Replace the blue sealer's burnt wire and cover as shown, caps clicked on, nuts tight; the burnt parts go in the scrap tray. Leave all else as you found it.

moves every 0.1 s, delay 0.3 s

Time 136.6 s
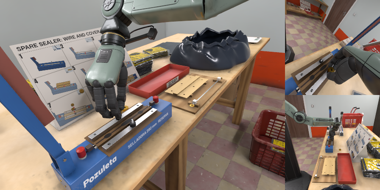C528 R478561348500600500464500407017t520537649i531573650m508574650r487552568e556488336

R501501500500534500500i500501500
R501500500500536500500t500497500i500504500m500504500
R500500499500536500500
R500500499500536500500t500498500
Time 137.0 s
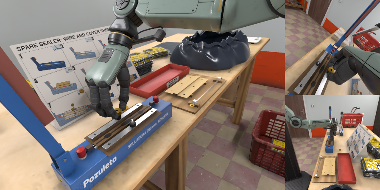C528 R477561349500600500433500426021t520535648i531574650m509575649r487552568e565498331

R500500499500535501500i500502500m500502500r500498505
R501500500501533501500t499501500r500497508
R501501499501531500500r500497508
R500501499500530500500t499500500r500499506
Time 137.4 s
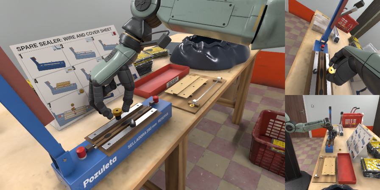C528 R477561349501600499404500471027t520532648i531578650m509578649r487552568e578508322

R500500499500530500500r500499504
R500500499501530500500r500500503
R500500500501530500500
R500500500501529500500r500500501
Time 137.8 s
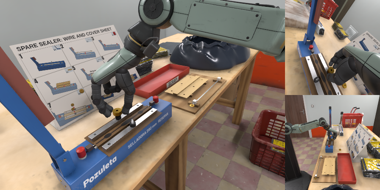C528 R477561348500600499402500519027t519533648i531579650m509580649r487549577e585513314

R501501499501530499500
R500501499501530499500
R499500500501531499500
R500500500500532499500
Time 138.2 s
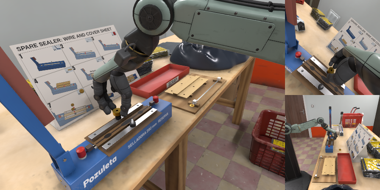C528 R477561348499600499420500560028t519532648i531579650m509580649r487549580e586514309

R500500499500534499500
R500500499500536499500
R500500500501536499500
R500500500501534499500
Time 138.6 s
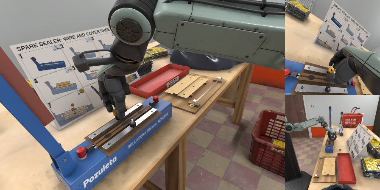C528 R477561348499600499457501590028t519532648i531579650m509580649r487548580e580512306

R500499499500523499500
R500499500500510498500
hold
hold
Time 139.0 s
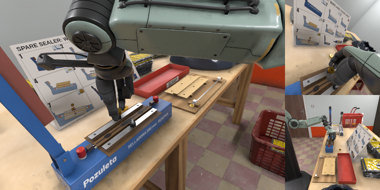C528 R477561348499600500507500600028t519532648i531579650m509580649r487548580e567505305

R501500499500498500500i500499500
Rt500503500i500496500m500496500
R500500500500498500500t500504500i500495500
R500499500500497500500i500495500m500496500
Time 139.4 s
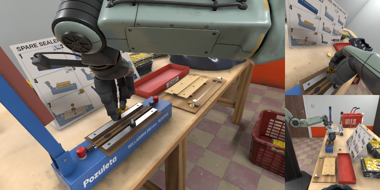C528 R477561348500600500511500599028t519532648i531579650m509580649r487548580e563503306

R501500500499497500500t500504500i500495500m500496500
R501500500499496500500i499499500m500496500
R501500500500485500500t500499500i499498499m499500500
R500501500500473500500t500505499i499496499m499498499r500500499
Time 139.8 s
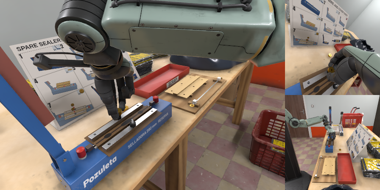C528 R477561348500600500507500600020t520536648i531575650m509576650r487548580e565504305

R501500500500467501500t501510497i499493498m500497498r500500496
R501500500500464501500t501515496i499492498m500494498
R500500500500465501500r500500496
R500500500500467501500i499491497m500494498r500500497
